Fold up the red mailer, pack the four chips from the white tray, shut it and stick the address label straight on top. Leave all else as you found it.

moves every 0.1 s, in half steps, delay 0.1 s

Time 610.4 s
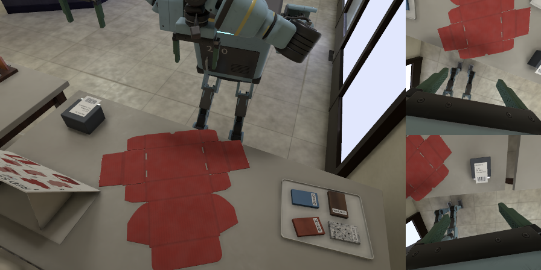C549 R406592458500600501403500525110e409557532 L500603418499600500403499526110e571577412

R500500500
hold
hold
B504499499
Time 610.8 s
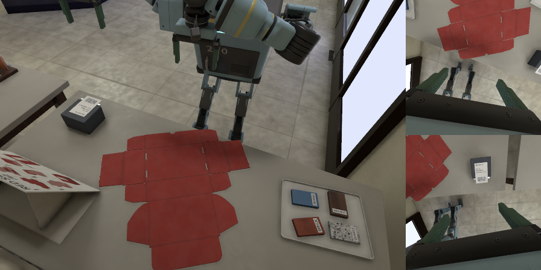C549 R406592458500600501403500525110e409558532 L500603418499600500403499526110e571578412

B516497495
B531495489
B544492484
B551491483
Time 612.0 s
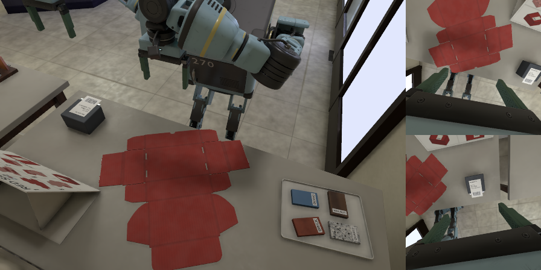C549 R388592441500600500405499533110e396558514 L479603394499600500406499533110e548578382

hold
hold
hold
hold
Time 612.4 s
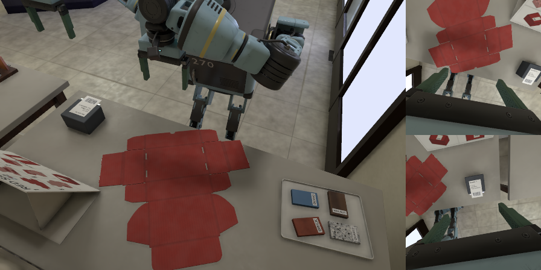C549 R388592440500600501405500533110e396558514 L478603394499600500405499533110e548578382

hold
L521538491500496500460e534498485
L543576484500494500460e568498473
L557590481500492500460e577494474
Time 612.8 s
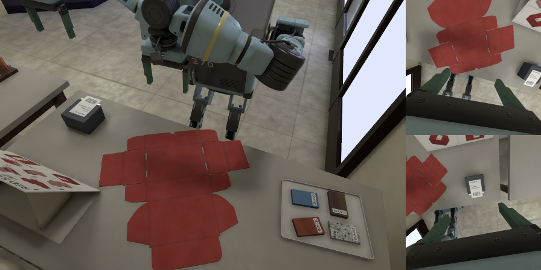C549 R388592440500600501405500533110e396558514 L481608393499600499405500531095e551578381

L554588482500492500460e567508477
L551588484502492501460
L551592484503492499460
L552590482501492498460
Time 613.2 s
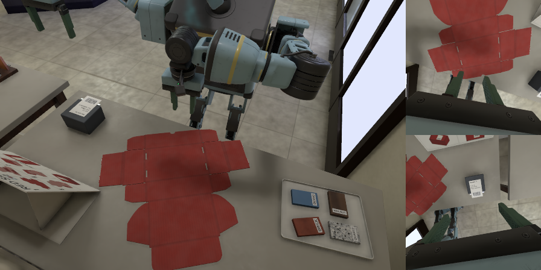C549 R388592440500600501405500533110e396558514 L493628389499600500403499525037e566581375

L552588482500492500470
L551588484500492500500
L551588484500492500500
L550588481500490500500
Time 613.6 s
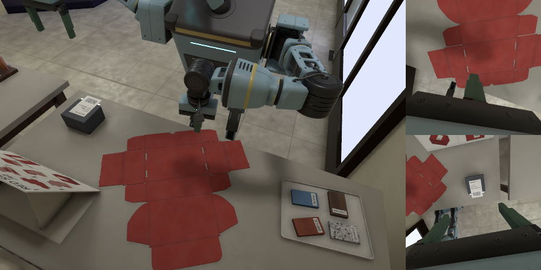C549 R388592440500600501405500533110e396558514 L504647385500600500402500520000e578592371

L552590482500490500500
L551588484501492498500
L551588484501492498500
L550588481500492500500
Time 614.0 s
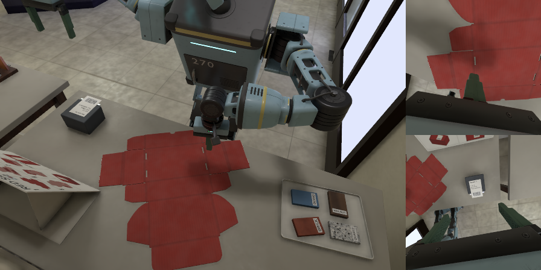C549 R388592440500600501405500533110e396558514 L515667381500600500401500513000e589603371

L548584482500492500500
L530552490
L512518496
L500500500
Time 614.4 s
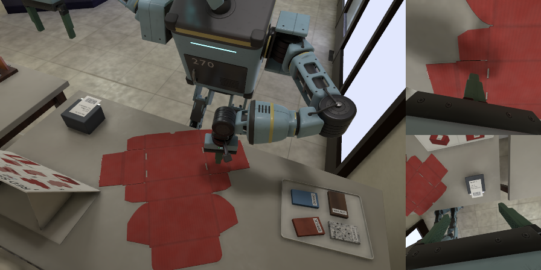C549 R388592440500600501405499533110e396558514 L523681378500600500400500509000e598611372

hold
hold
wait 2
R499500497
R498500495497500501500
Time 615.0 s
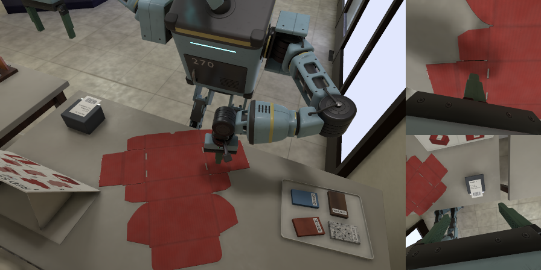C549 R388592440500600501405499533110e396558514 L523681378500600500400500509000e598611372

R497500490492498503500
R497502486490498505500
R497502480490498505500
R497500475487496506500
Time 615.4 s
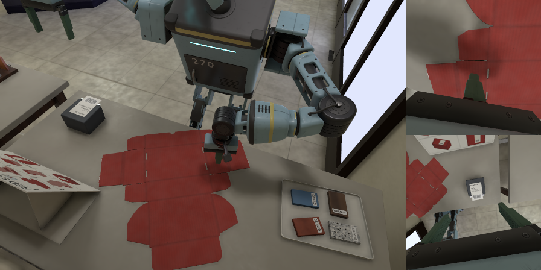C549 R387592438498600496405499532110e396558514 L523681378500600500400500509000e598611372

R494498472484496507500
R495496468482496508500
R495496464479494509500
R494494459477494510500
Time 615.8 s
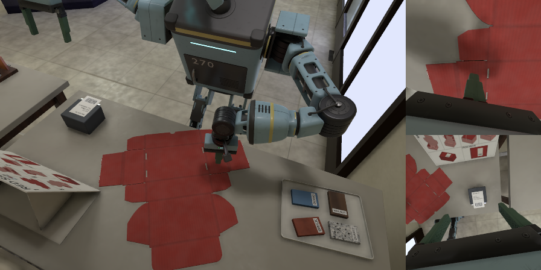C549 R386592432493599485404498529110e395559514 L523681378500600500400500509000e598611372

R493488457472492511500e497508507
R497484454470490512500
R500480451470490512500
R501476447467490513500
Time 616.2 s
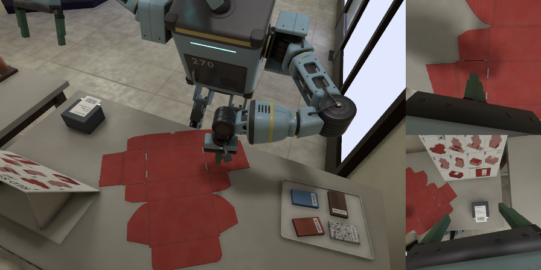C549 R385590423487593466403495524110e394561516 L523681378500600500400500509000e598611372

R504468446464488514500
R507462445462486515500
R511454444459484516500e495514507
R516448448459482518500e496514509
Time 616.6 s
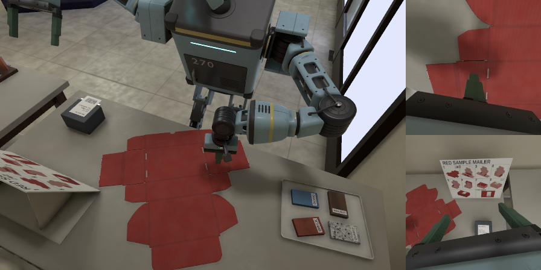C549 R386583411482580442402491517110e393564516 L523681378500600500400500509000e598611372

R521438452455478521500e493520512
R522430459452472529500e488530515
R516432474453468544500e484546519
R507446494463470556500e483556521
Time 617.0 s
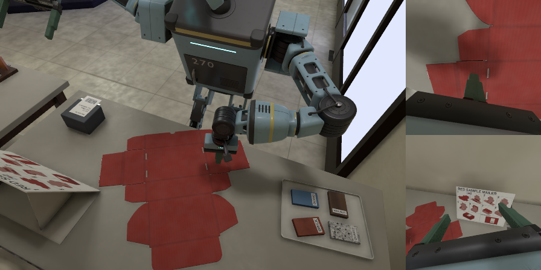C549 R390570401483554417403478505110e391568518 L523681378500600500400500509000e598611372

R496470509477474560500e484558519
R491486512485480561500e485558516
R492494510489482560500e486558509
R498498506491484561500e485558501
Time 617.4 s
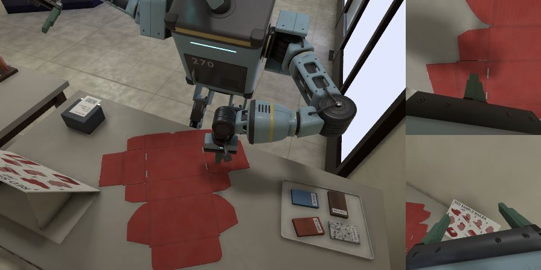C549 R390562401484528405421439495110e388580522 L523681378500600500400500509000e598611372

R504494501490484565500
R514494497491484567500e485556488
R519494490488486568500e486552482
R523492479485488567500e488558470
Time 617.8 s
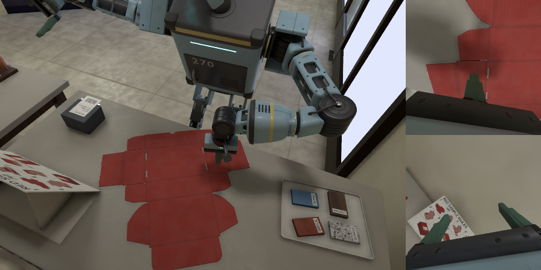C549 R391562402486514402459409492110e385593521 L523681378500600500400500509000e598611372

R525498463482488557500e482562452
R521510446480488541500e485560438
R525518435479488526500e489554434
R533524427481488516500e492550426
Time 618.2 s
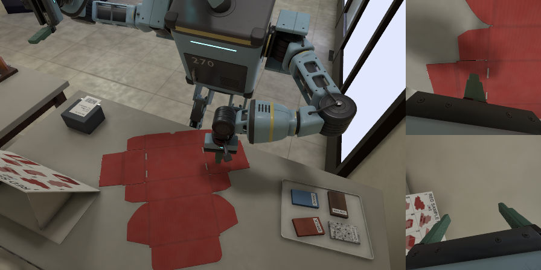C549 R396561395493497400500400503110e382605512 L523681378500600500400500509000e598611372

R545524423481484510500e497542426
R559534420483480506500e502538423
R572534419483478504500e504530422
R591540420487474506500e509528417
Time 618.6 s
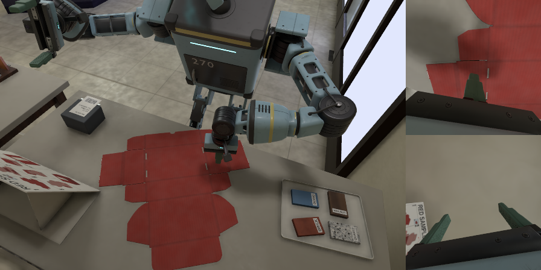C549 R405567378506483402507402518110e381615496 L523680378500600500400500509000e598611372

R610542427487470510500e513522417
R626544435489468513500e517514419
R640550443492466516500e521508418
R653554454492462520500e526504418
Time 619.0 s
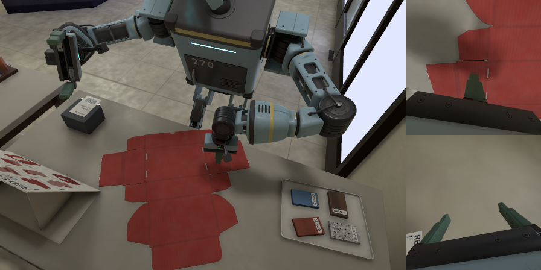C549 R428576362528474407509405529110e384620478 L523681378500600500400500509000e598611372

R663560467492460525500e527498420
R668566482490458531500
R673566503481456544500
R662556525463454561500e533474431
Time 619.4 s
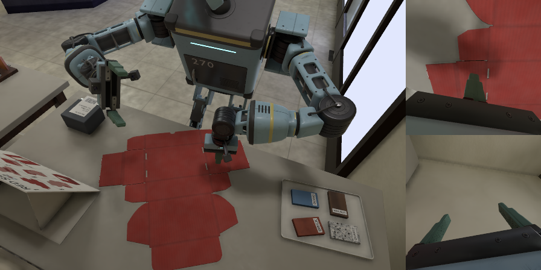C549 R462589354557477421516409539110e390620460 L523681378501600500400500509000e598611372

R636544542445456571500e531472443
R609542551432456576500e526470454
R581544551424458573500e521470463
R557550548424460569500
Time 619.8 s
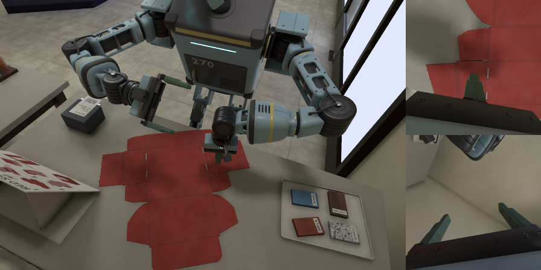C549 R492599362587490452535445576110e397615447 L523681378500600500400500509000e598611372

R540556546426458568500
R527560541430456565500
R513570533435456563500
R499572525440456560500
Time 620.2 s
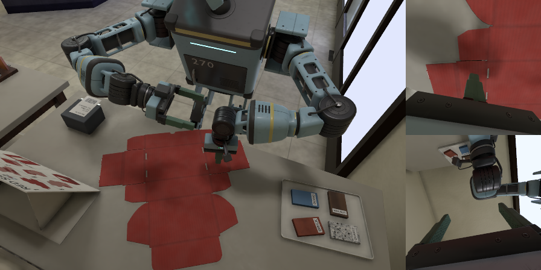C549 R502611372596518480518510598110e401609441 L523681378500600500400500509000e598611372

R486570518445454558500
R476568512452454557500
R466564506457456554500
R457556500463458552500
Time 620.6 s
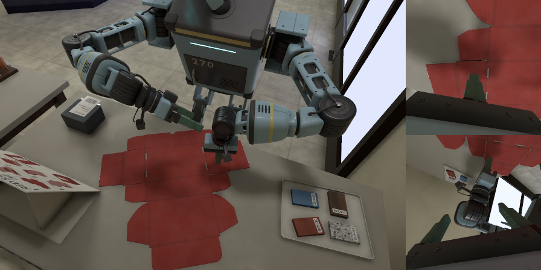C549 R500626376584554496473548584110e405604436 L523681378500600500400500509000e598611372

R451550498468460550500
R448540495472460549500e519482484
R445532492477462547500
R446526490481466542500
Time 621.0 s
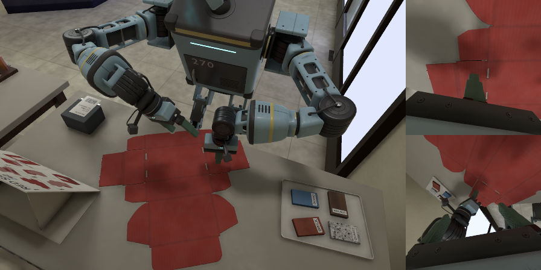C549 R490637376559581502432548555110e408599433 L523681378500600500400500509000e598611372

R446520490485470539500
R446512490487472538500e511484494
R451508489491474535500e511490494
R455504489492478531500e512492492
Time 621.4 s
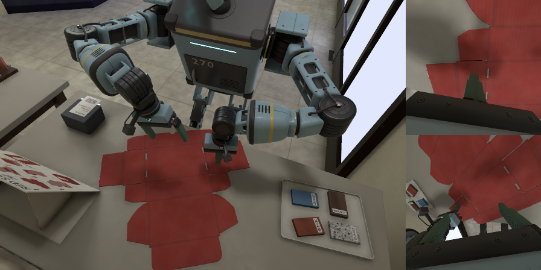C549 R478642374532595502410530531110e411595431 L523681378500600500400500509000e598611372

R459500490494482528500
R464498493497484525500
R470496495498486521500
R474496494498488516500
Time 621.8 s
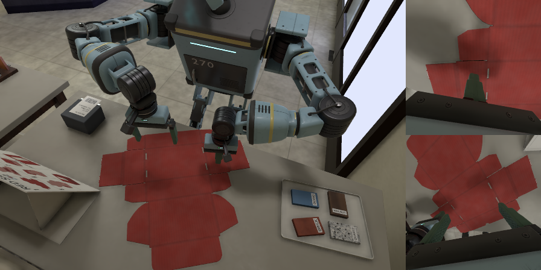C549 R469642372512599500402511516110e414592430 L523681378500600500400500509000e598611372

R478496496499492513500e503498499
R484498496500494511500e503502499
R490500498
hold
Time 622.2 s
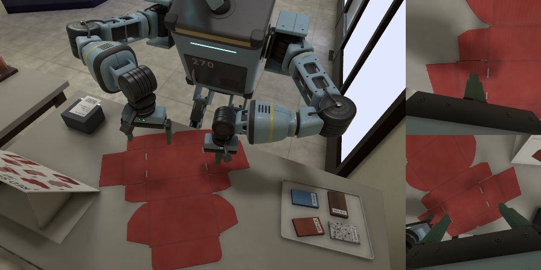C549 R464641371501600500400501509110e415591429 L523681378500600500400500509000e598611372

R500500500499500502500
hold
hold
R500506500500500500460
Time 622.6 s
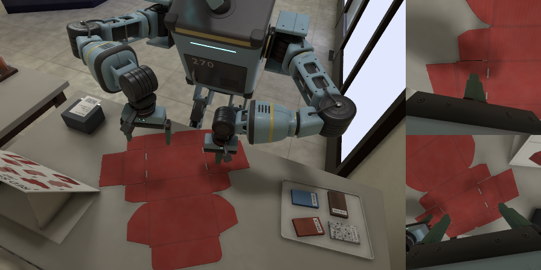C549 R464641370500600500400500509110e415591429 L523681378500600500400500509000e598611372

R500530500500500500460
R499558502500500500460
R500572500501500498460
R500574500501500498460
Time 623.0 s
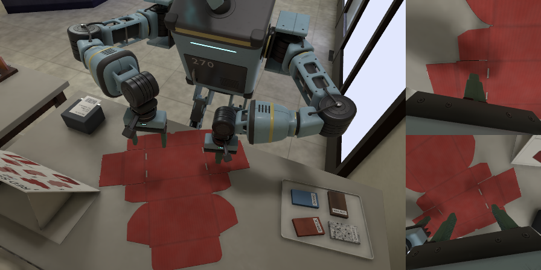C549 R464647371500600500400500509073e415594429 L523681378500600500400500509000e598611372

R500574500500500500460
R500572500500500500460
R500572500500500500470
R500572500
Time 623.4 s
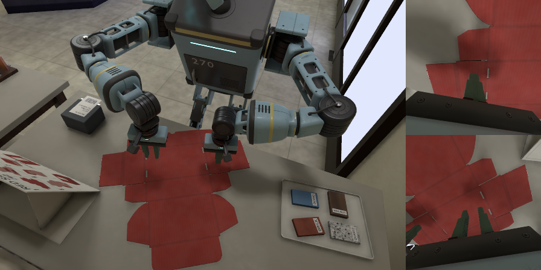C549 R464663371500600501400500509016e414603428 L523681378500600500400500509000e598611372

R502572501
R500568500
R500542500
R500514500
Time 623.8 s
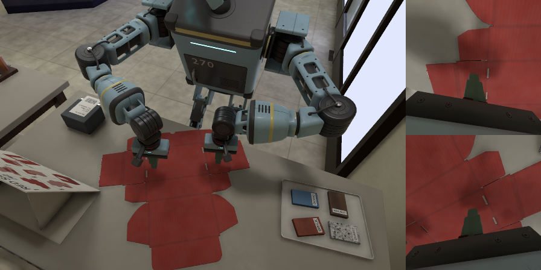C549 R464679371500600501400500509000e415611428 L523681378500600500400500509000e598611372

R500500500
hold
R500504500 L501504498
R497528501 L501526492
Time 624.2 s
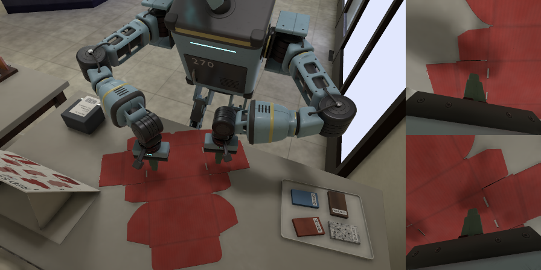C549 R464681371500600500400500509000e416612428 L523681378500600500400500509000e598611372

R497550503 L501546487
R499548504 L500544489
R499530502 L500530496
R500518500 L500518500
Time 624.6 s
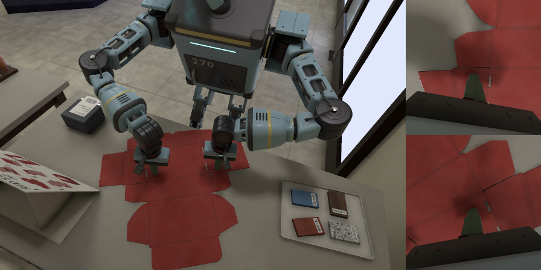C549 R464689371500600501400500509000e416616428 L523689376501600500400501509000e597615373

R500514500 L499514502
R500514500 L500514500
R500516500 L500516500
hold
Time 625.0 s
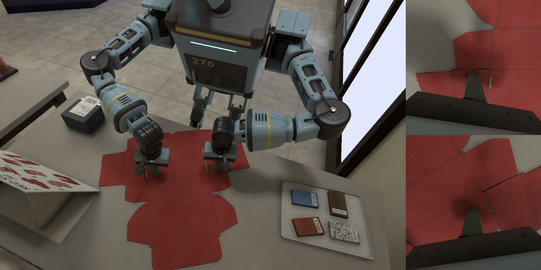C549 R464690371500600500400500509000e416617428 L523690376500600499400500509000e597616373

hold
R500518500 L500518500
R500520500 L500520500
L499520497502502501500
R500520500500502500500 L500520494
R500520500500506500500 L501520487502506501500
R499520502501510498500 L500520478500510500500
